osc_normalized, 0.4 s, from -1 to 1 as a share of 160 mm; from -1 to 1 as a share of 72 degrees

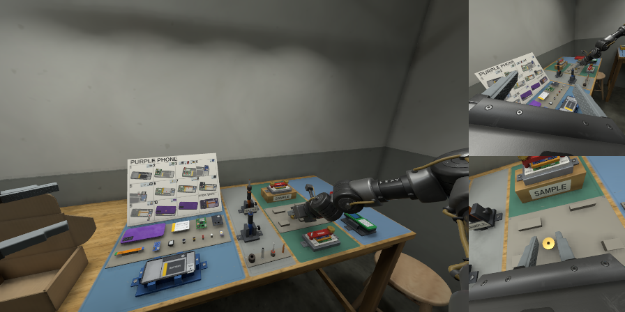R 589 -521 40, 74 -10 -67, -13 -99 0, 35. L 534 204 309, 46 -88 -7, -84 -41 -36, 110. Base. Camera 137 -35 509, 88 -36 -31, -38 -92 0

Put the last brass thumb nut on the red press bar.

[-0.003, 0.004, -0.083, 0.000, 0.000, 0.000, 0.37, 0.000, 0.000, 0.000, 0.000, 0.000, 0.000, -1.00, 0.000, 0.000, 0.000]
